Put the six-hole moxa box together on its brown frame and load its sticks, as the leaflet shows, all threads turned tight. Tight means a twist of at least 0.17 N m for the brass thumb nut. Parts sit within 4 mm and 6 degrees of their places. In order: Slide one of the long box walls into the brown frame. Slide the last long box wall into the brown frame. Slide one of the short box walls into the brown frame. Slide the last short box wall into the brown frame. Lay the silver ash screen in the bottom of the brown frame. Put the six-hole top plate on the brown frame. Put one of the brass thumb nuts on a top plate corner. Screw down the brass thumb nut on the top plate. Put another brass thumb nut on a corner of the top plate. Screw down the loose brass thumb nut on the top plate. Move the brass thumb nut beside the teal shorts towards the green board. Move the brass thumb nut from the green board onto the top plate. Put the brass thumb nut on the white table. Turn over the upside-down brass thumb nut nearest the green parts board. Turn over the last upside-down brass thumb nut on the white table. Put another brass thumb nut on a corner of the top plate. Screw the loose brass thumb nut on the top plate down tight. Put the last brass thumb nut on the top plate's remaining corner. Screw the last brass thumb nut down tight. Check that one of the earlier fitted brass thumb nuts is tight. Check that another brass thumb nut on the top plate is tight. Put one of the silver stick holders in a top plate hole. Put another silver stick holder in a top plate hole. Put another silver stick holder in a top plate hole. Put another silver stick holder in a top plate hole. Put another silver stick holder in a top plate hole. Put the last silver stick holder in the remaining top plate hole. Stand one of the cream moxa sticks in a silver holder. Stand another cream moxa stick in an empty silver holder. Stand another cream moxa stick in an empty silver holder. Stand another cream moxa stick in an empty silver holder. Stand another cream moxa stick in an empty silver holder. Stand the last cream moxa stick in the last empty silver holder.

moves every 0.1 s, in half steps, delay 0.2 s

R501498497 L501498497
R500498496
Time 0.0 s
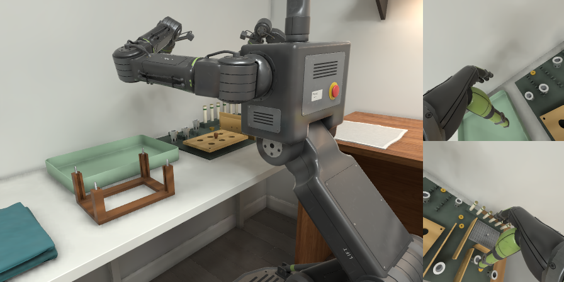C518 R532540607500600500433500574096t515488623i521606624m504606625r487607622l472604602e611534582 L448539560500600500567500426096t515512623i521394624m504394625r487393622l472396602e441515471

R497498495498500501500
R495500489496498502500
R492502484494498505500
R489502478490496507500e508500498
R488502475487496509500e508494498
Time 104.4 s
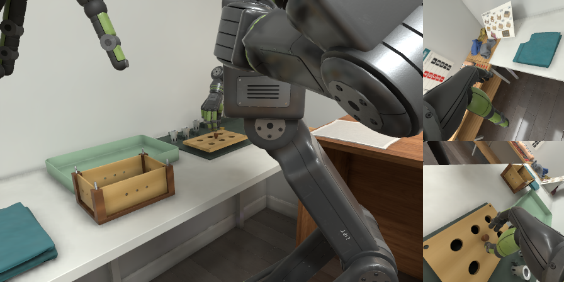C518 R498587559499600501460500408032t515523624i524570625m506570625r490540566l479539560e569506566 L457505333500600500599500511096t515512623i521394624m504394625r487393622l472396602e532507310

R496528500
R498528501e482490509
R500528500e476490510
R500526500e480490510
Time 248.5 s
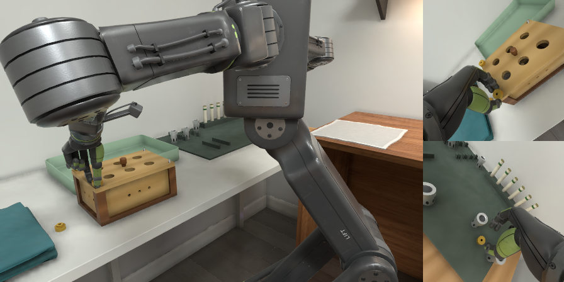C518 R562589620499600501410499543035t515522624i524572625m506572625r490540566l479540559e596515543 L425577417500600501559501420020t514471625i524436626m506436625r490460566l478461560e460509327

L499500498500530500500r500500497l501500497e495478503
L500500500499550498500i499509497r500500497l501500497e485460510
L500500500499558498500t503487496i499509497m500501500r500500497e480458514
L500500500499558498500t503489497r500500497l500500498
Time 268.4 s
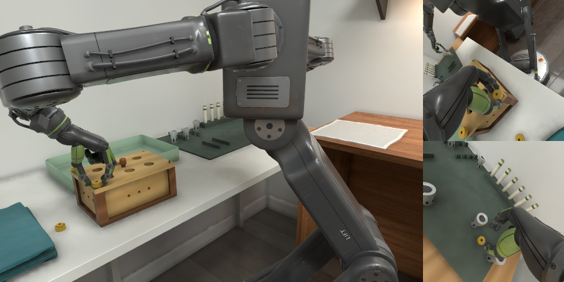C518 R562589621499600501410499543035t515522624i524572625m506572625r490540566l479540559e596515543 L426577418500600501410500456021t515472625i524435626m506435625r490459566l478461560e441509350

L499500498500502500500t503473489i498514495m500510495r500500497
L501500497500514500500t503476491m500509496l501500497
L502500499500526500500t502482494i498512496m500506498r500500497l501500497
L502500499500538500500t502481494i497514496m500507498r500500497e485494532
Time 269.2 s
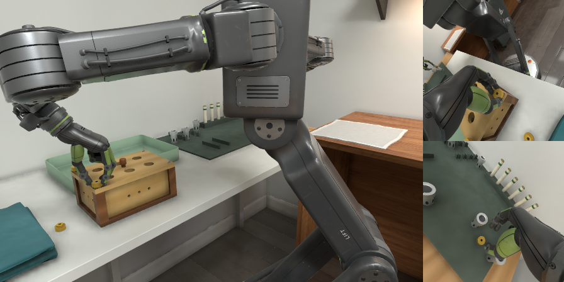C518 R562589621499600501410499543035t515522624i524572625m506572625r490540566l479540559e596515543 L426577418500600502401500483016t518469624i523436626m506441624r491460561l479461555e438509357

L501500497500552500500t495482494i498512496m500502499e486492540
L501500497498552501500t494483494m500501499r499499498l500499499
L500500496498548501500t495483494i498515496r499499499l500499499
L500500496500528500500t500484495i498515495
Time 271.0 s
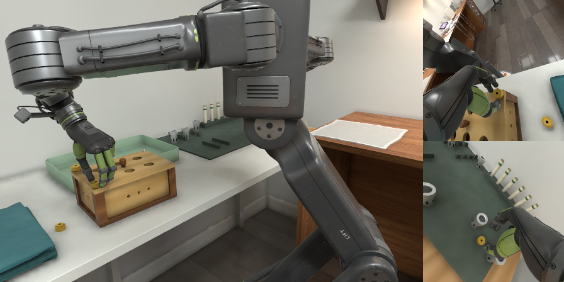C518 R562589620499600501410499543035t515522624i524572625m506572625r490540566l479540559e596515543 L426578418501600501410500544029t513475624i524429625m506432624r490458559l478459553e434508368

L498498496500422500500r500500502l500500502e512504456
L498498496500406500500t501500500r500500502
L498496496500410500500r500500502l500500501
L500496496502442499500l500500501
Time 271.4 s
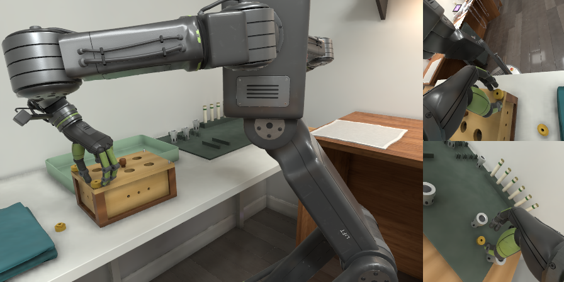C518 R562589621499600501410499543035t515522624i524572625m506572625r490540566l479540559e596515543 L426578418500600501401500514032t514476624i524430625m506430625r490459564l478460557e436508363

Lr500501501
hold
Ll501501501
L499500498500500500500
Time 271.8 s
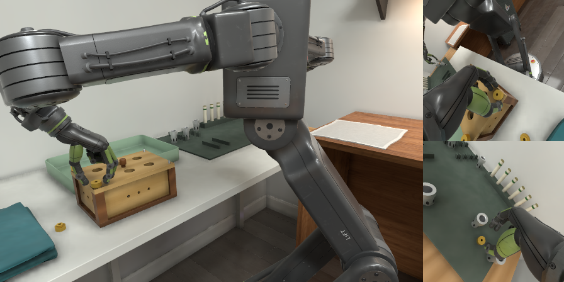C518 R562589620499600501410499543035t515522624i524572625m506572625r490540566l479540559e596515543 L426577417500600501405501470031t515476624i524430625m506430625r490459566l478460558e439510354

L498502496
hold
L498502496
Lt500495500i500505500m500504500
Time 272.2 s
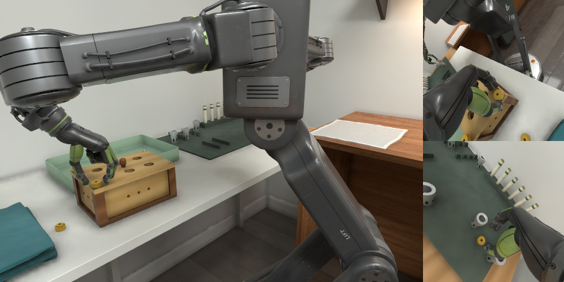C518 R562589621499600501410499543035t515522624i524572625m506572625r490540566l479540559e596515543 L425577418500600501405501470031t515476624i524430625m506430625r490460566l479461559e439510354

Li500510500
Li500504500m500504500
Lt500496500i500505500m500504500
L499498498t500496500i500499500m500504500
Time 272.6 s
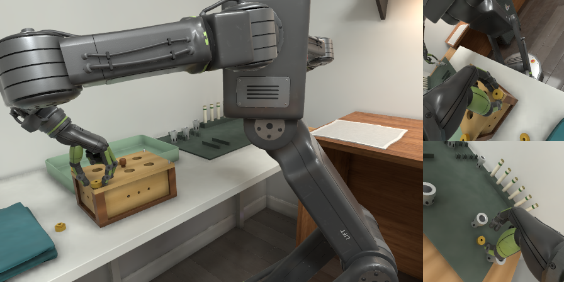C518 R562589621499600501410499543035t515522624i524572625m506572625r490540566l479540559e596515543 L425578417500600501404501470024t515473624i524435625m506433625r490460566l479461559e439510354

Lt500500499i500501500m500499500e500494500
Lt501489497i499507498m500504498r500500499l500500499
Lt502478492i498513496m499509496r500500497l500500497
L499500498502502499500t503474490i497515494m499511495l501500497
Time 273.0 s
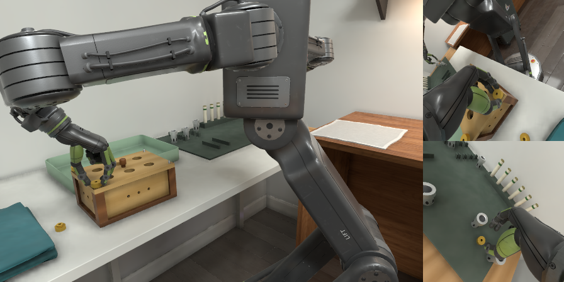C518 R562589620499600501410499543035t515522624i524572625m506572625r490540566l479540559e596515543 L425577417500600501405500470020t515471624i524435626m506437625r490460566l479461559e439509354

L502500499502512499500i497515494r500500497
L502500499500522500500t503481494i498514496m500506498r500500497l501499498
L502500499500532500500t503479493i498515495l501500498
L502500499500540500500t502476491i498517494m500507497r500500497l500500498
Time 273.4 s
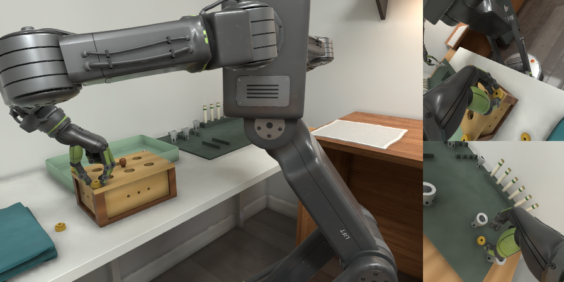C518 R562589621499600501410499543035t515522624i524572625m506572625r490540566l479540559e596515543 L425577417500600502403501474015t515468623i523436625m505440623r490460563l479461556e439509355

L502500499500544500500t501473489i497519493m500507496r500500497l500500498e487492533
L501500497500544500500m500506497l500500498
L501500497500544500500t498474490r500499498l500499498
L501502497500542500500t496476490m501504498
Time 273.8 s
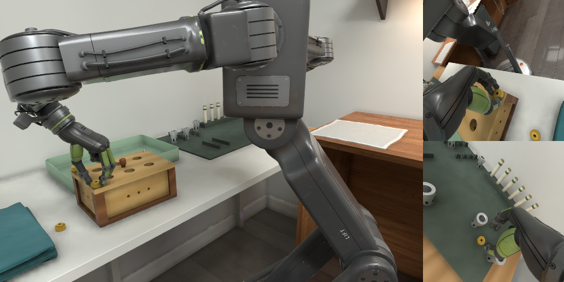C518 R562589621499600501410499543035t515522624i524572625m506572625r490540566l479540559e596515543 L425577418500600502400500506014t519468624i524435626m505442623r490460559l479461553e436508362

L501502497500542500500t495477491r500499498
L501502497498540501500t494479492i498519494m501503499r499499499l500499499
L497504495498524501500t502484494i498517495m500505498r499499499
L497506495500508500500t502485495m500503499r499499499l500499499
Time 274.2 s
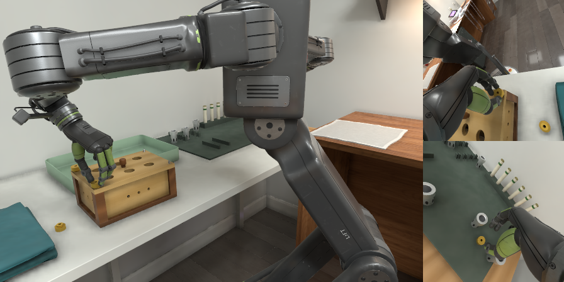C518 R562589621499600501410499543035t515522624i524572625m506572625r490540566l479540559e596515543 L426577418500600502407500537005t515460621i524436626m506445622r490459557l479460552e434508367

L497506495t501487496i498514496m500502499r500498499
Lt501491497i498513496m501500500
Lt501493498i498511497m500499501
Lt500498499i499507498m500496501r500501502l500501501
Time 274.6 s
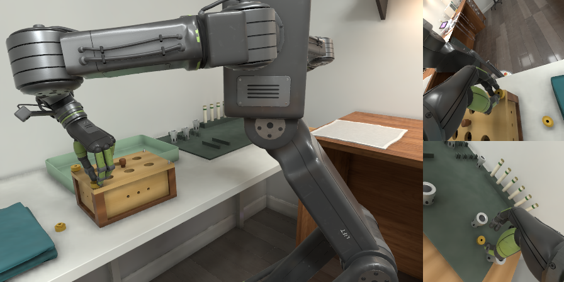C518 R562589621499600501410498543035t515522624i524572625m506572625r490540566l479540559e597515543 L426577418500600502410499543005t516461622i524436626m506446622r490457556l478458551e434508368

Lt499508501i500500499m500489502r500501504l501502505
Lt499514502i500495499m501485503r500503507l501503506
Lt500516502i500494499m501488502r500502507l501501506
Lt500517503i500495500m500494501r500501505l500500504
L496506500t501519503i500498500r500500502l500500503
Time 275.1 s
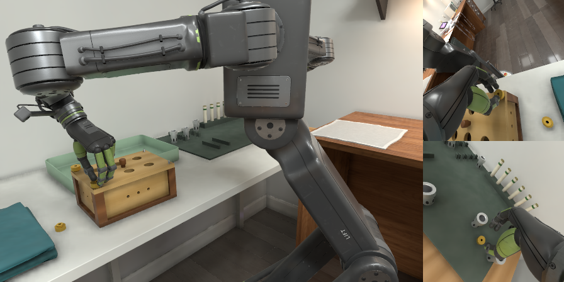C518 R562589620499600501410498543035t515522624i524572625m506572625r490540566l479540559e596515543 L426577418500600502410499543015t514463621i524433625m506434625r490460562l479461556e434508368

Lt501519503r500500502
Lt501510502r500500501
L499492498500500500500t500498500e500488500
L501482497t500494500
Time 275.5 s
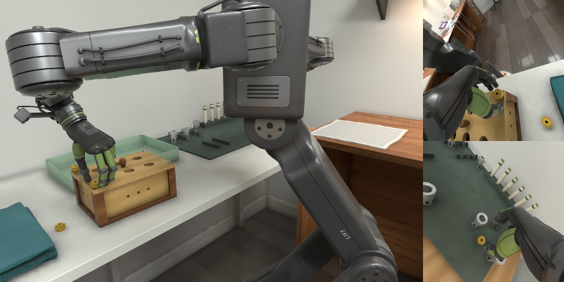C518 R562589621499600501410499543035t515522624i524572625m506572625r490540566l479540559e596515543 L426578418500600501410500543037t515482624i524430625m506430625r490460566l479461560e434508368

L500476500t500494499
L499478498500494500500
L498484496500466500500t500498500
L500494496500438500500
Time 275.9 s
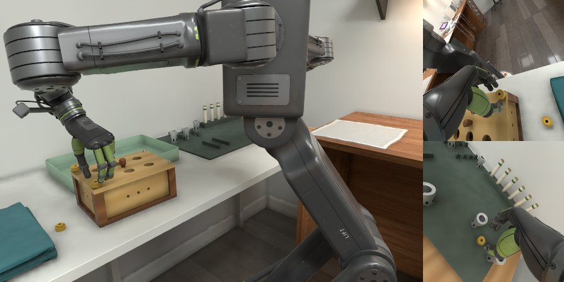C518 R562589621499600501410499543035t515522624i524572625m506572625r490540566l479540559e596515543 L426574418500600501410499543032t515477624i524430625m506430625r490460566l479461560e434506368

L500498496500424500500e515502453
L498498496502422499500
L498496496501422497500
L498496496501426497500e525500446
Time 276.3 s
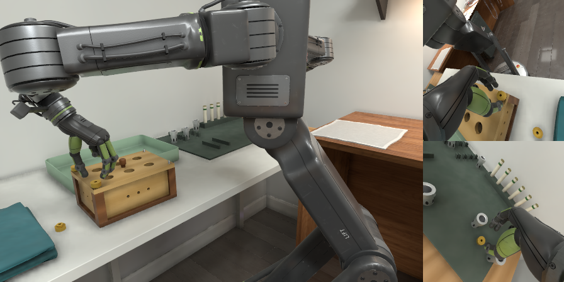C518 R562589620499600501410499543035t515522624i524572625m506572625r490540566l479540559e596515543 L425573417500600501400500498031t515476624i524430625m506430625r490460566l479461560e436506361

L501498497500454500500
hold
L500500500
L499500498502500499500
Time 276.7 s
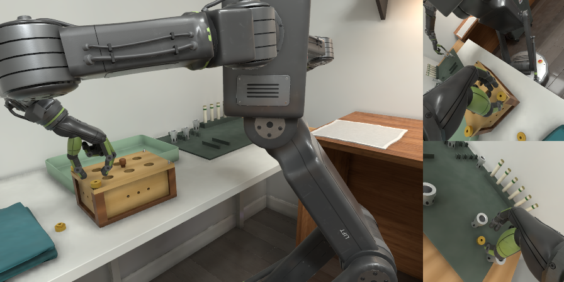C518 R562589620499600501410499543035t515522624i524572625m506572625r490540566l479540559e596515543 L425572417500600501410501457031t515476624i524430625m506430625r490460566l479461560e441506350

hold
hold
L498508496
L497516499
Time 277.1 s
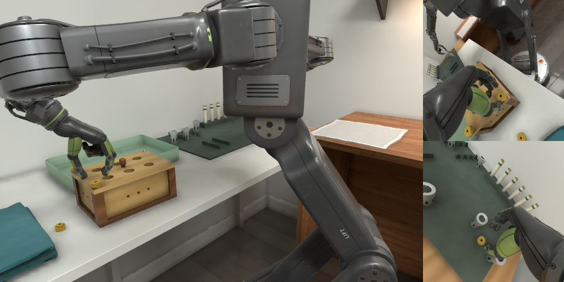C518 R562589621499600501410499543035t515522624i524572625m506572625r490540566l479540559e596515543 L425572417500600502410501456031t515476624i524430625m506430625r490460566l479461560e441507350

L498520501
L499518498
L499512498
hold
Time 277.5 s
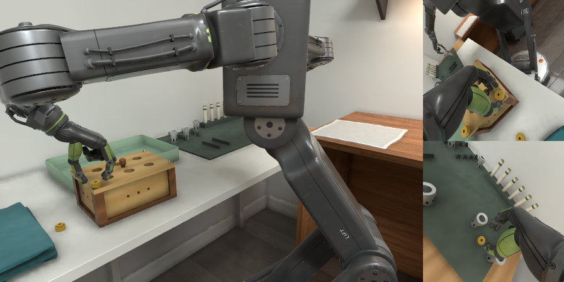C518 R562589621499600501410499543035t515522624i524572625m506572625r490540566l479540559e596515543 L425576417501600502410501457031t515476624i524430625m506430625r490460566l479461560e441508350

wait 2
L499500498
L501502497t500495500i500505500m500505500
Li500510500
Lt500495500i500504500m500505500
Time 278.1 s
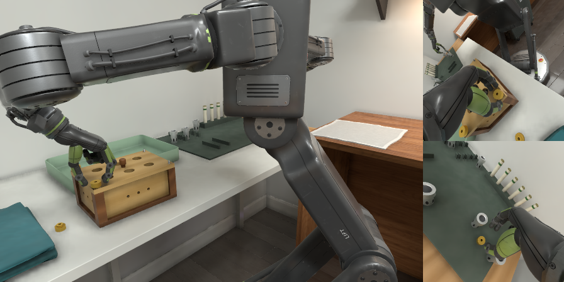C518 R562589621499600501410499543035t515522624i524572625m506572625r490540566l479540559e596515543 L425577417500600502410501457031t515476624i524430625m506430625r490460566l479461560e441509351

Lt499495500i500505500m500505500
Lt500496499i499502499m500502499
Lt501488496i499507498m500504498r500499498l500499498
Lt502483494i498509497m500506497r500500497l501500497
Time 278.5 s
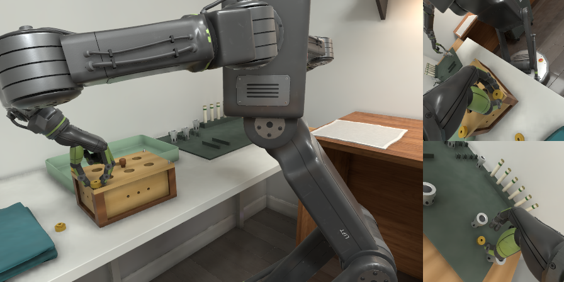C518 R562589621499600501410499543035t515522624i524572625m506572625r490540566l479540559e596515543 L425577417500600502410501457020t515471625i524436626m506437625r490460566l479461560e441509351

Lt502483494i499510497r500500497l501500497
L499498498500502500500t502481493i498512496m500507497r500500497l501499497
L500498500500512500500t502480493r500500497l501500497
L500498500500526500500i498513496m499508497r500500497l500500498
L500500500500540500500r500500497l500500498e485494532
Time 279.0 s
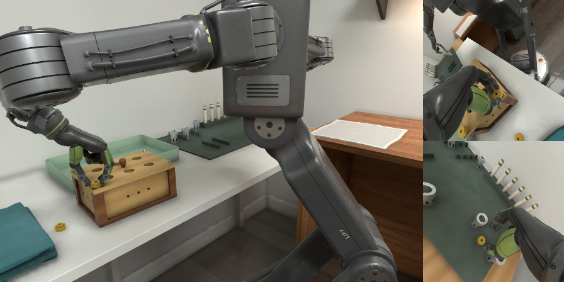C518 R562589621499600501410499543035t515522624i524572625m506572625r490540566l479540559e596515543 L425577417500600502410501457017t516469624i524436625m506438624r490460562l479461556e441509351

L500500500501548502500t500477491i498515495m500508496l500500498
L502500499501552502500t500474490i498517494m500508496r500499497l500499498
L501500497498552501500t500476491m500506497
L500502496498552501500t500475491i497518494l500499499
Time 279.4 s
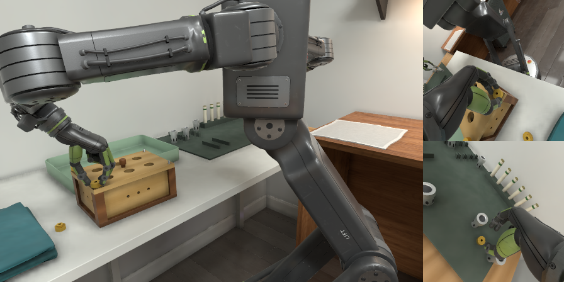C518 R562589621499600501410499543035t515522624i524572625m506572625r490540566l479540559e596515543 L425577418500600502401500483015t517469623i524436625m505441623r490460559l479460553e438509357

L500504496500550500500t500474489i497521492m500505498r499499499l500499499e487494537
L500506496500550500500t502480491i497516494m500505498
L500506496500548500500t500481492i497516495r500498499l500499499
L497508495498528501500t500484494i498511497m500503499
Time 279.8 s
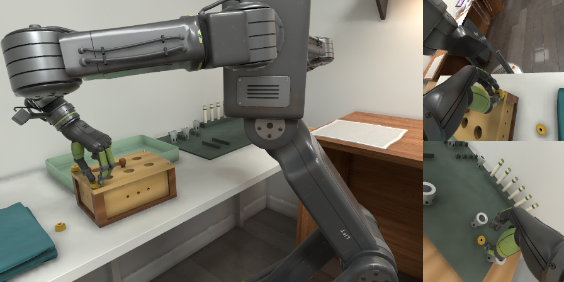C518 R562589621499600501410499543035t515522624i524572625m506572625r490540566l479540559e596515543 L425577418500600502402499522005t517461622i524437625m505445622r490459557l478459552e435508364

L498508496498510501500t499488496i499509498m500498502
L497508495500502500500t499492497i500507498m500496502
Lt498496499i500505499m501495503
Lt498498499i500504499m501495502r499500500
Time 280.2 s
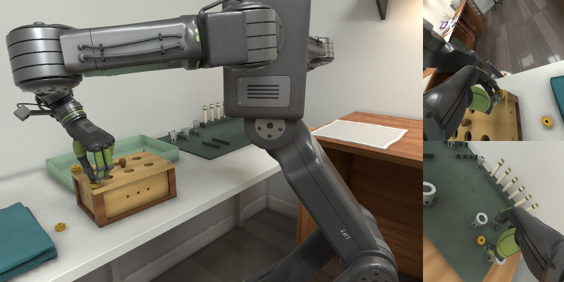C518 R562589621499600501410498543035t515522624i524572625m506572625r490540566l479540559e597515543 L426576418500600501410500543001t518461622i523440625m505448621r490457556l478458551e434507368

Lt497502500i500501500m501494502r499501502l500501501
Lt497509501i501494500m500489502r500501504l501502505
Lt497514502i501490501m500486503r500503507l500501506
Lt498515502i501489501m500486503r500502507l501501507
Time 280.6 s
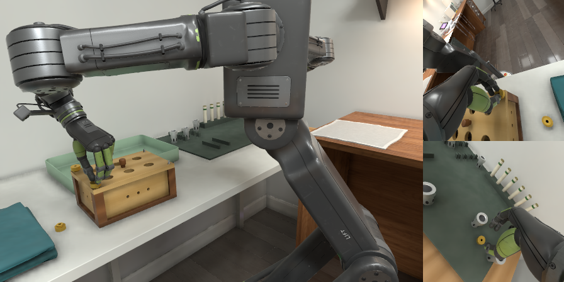C518 R562589621499600501410498543035t515522624i524572625m506572625r490540566l479540559e597515543 L426576418500600501410500544005t517462622i523440625m506444622r490458557l478459551e434507368

Lt499517503i501490501r500501505
Lt499518503i500497500m500498500l501501503
Lt500511501i500501500r500500502
Lt500499500r500500501
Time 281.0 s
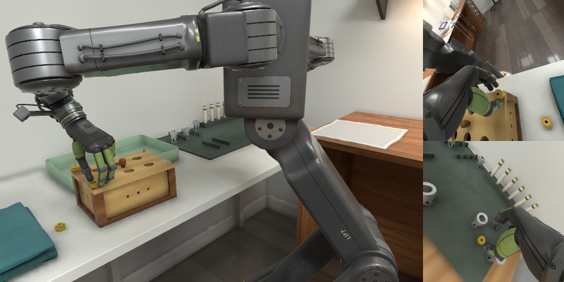C518 R562589620499600501410498543035t515522624i524572625m506572625r490540566l479540559e596515543 L426577417500600501410500544031t515475624i524429625m506429625r490460565l479461559e434507368

L502492499t500496500
L502484499t500496500
L499478498
L498478496500494500500t500499500
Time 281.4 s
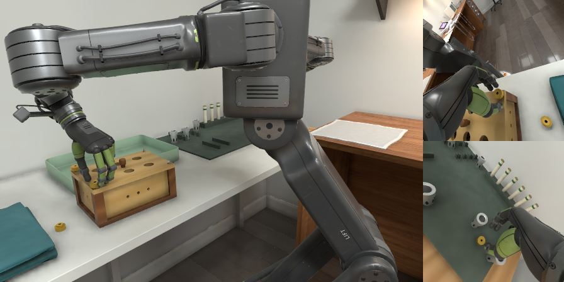C518 R562589621499600501410499543035t515522624i524572625m506572625r490540566l479540559e596515543 L425576418500600501410500544032t515477625i524430625m506430625r490460566l479461560e434507368

L500486496500466500500
L501492497500438500500e511500463
L498496496500424500500e514498455
L498498496502422499500
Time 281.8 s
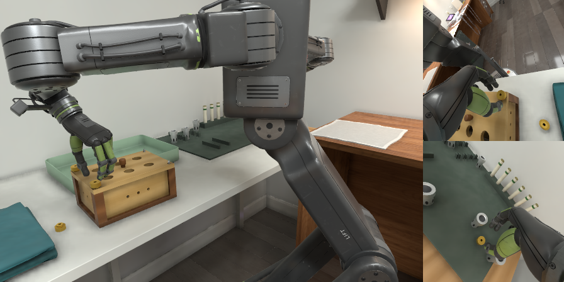C518 R562589621499600501410499543035t515522624i524572625m506572625r490540566l479540559e596515543 L425573418500600501404499527032t515477625i524430625m506430625r490460566l479461560e435506366

L500498496502422499500
L500496496502428499500e525498443
L499498498502454499500
L499498498500484500500
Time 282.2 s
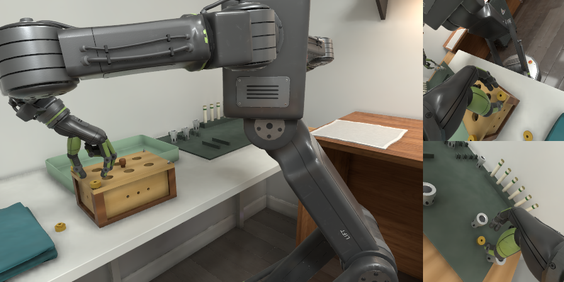C518 R562589620499600501410499543035t515522624i524572625m506572625r490540566l479540559e596515543 L425572417500600501405500469031t515477625i524430625m506430625r490460566l479461560e439507354

hold
hold
L498510496
L498518496
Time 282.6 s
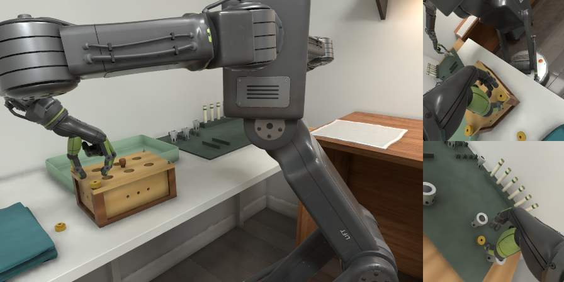C518 R562589621499600501410499543035t515522624i524572625m506572625r490540566l479540559e596515543 L425572417500600501410500456031t515477625i524430625m506430625r490460566l479461560e441506350

L499520498
L500518500
L500512500
hold
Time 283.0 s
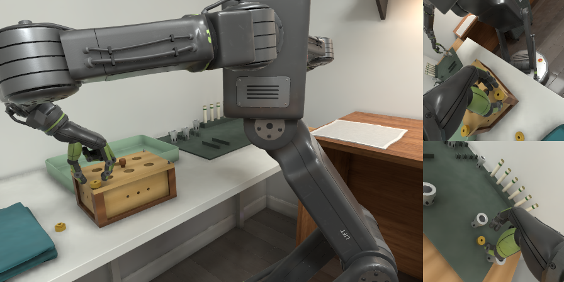C518 R562589620499600501410499543035t515522624i524572625m506572625r490540566l479540559e596515543 L425576417500600501410500457031t515477625i524430625m506430625r490460566l479461560e441508350

hold
L499500498
L498502496t500494500i500505500m500505500
Lm500510500
L499500498t500494500i500506500m500504500
Lt500495500i500506500m500505500
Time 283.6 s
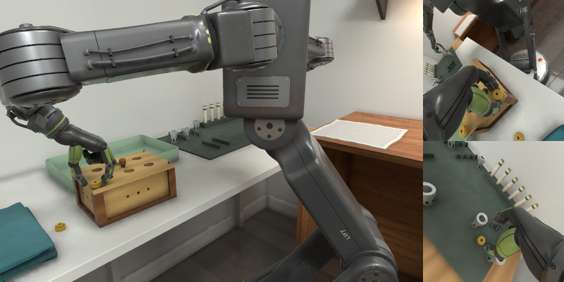C518 R562589621499600501410499543035t515522624i524572625m506572625r490540566l479540559e596515543 L425577417500600501410500457029t515475625i524432626m506431625r490460566l479461560e441509351

Lt500494498i499504499m500502499l500500499
L499500498t501484494i498508497m500507497r500500497l500500498
L499500498502502499500t502476490i498512495m499510495l501500497
L499500498502512499500t502482494i499510497m500507497r500500497
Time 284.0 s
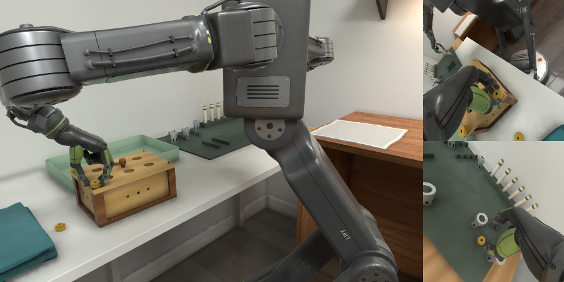C518 R562589621499600501410499543035t515522624i524572625m506572625r490540566l479540559e596515543 L425577417500600501410500457018t515470625i524436626m506438625r490460566l479461559e441509351

L500498500500526500500t502481494i498511497m500508497r500500497l501500497
L502498499500540500500t502479492i498512496m500509496r500500497
L502500499500548500500t501476491i498514495m499509496r500500497l500500498e482492540
L501500497500550500500t501478491m500507496r500500497l500500498
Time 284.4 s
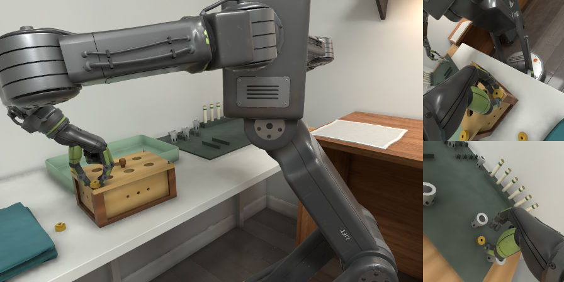C518 R562589620499600501410499543035t515522624i524572625m506572625r490540566l479540559e596515543 L425577417500600502405500470016t516469624i524435626m506439624r490460562l479461556e440509353

L501500497500552500500t501477491l500500498
L503502496498552501500t501476490i497518494m500506497r500499498l500499498
L502502495498552501500t500475490i497520493m500507497r500499498l500499498
L499504494500550500500t504479491i497518494m499507497
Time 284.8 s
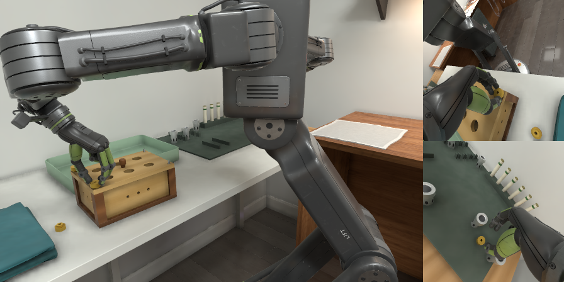C518 R562589621499600501410499543035t515522624i524572625m506572625r490540566l479540559e596515543 L425577418500600502401500513006t515460621i524435626m506444621r490460558l479461553e436508363

L499506494500548500500t503480491m500506498r500499499l500499499e491492531
L499506494498530501500t501482493i498517495m500504499
Lt500485495i499516496m500501500r499498499l500499499
Lt498489496i499513497m500499501l500499499
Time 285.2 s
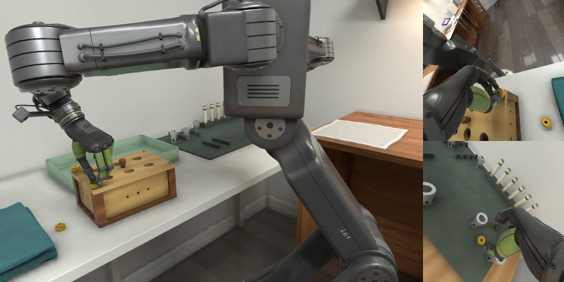C518 R562589621499600501410499543035t515522624i524572625m506572625r490540566l479540559e597515543 L425577418500600502409499542004t517460622i523435625m506448621r490459557l478459552e434507367

Lt497494498i499510498m500496502
Lt498497499i500507499
Lt499499499i500503499m500499500
Lt500501500i500499500
Lt500503500i499497499m500497500
Lt500505501i500495500m500495501
Lt499515502i500492500m501484503r500502504l501502504
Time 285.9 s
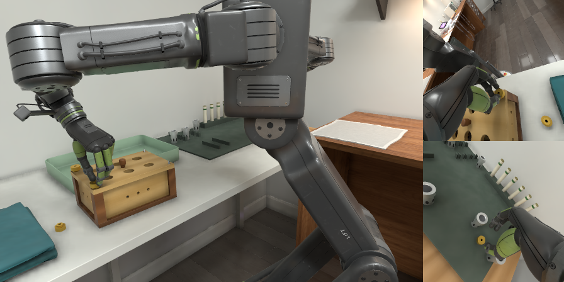C518 R562589621499600501410499543035t515522624i524572625m506572625r490540566l479540559e597515543 L426577418500600501410499544005t517461622i524434626m505448622r490458556l478458551e434506368

Lt499519503i500494500m501480504r500501504l500501503
Lt498522503i500501499m501481503r500500505l501502505
Lt499522503m500495501r500501505l500501503
Lt499508501m500502500r500501505l500500502
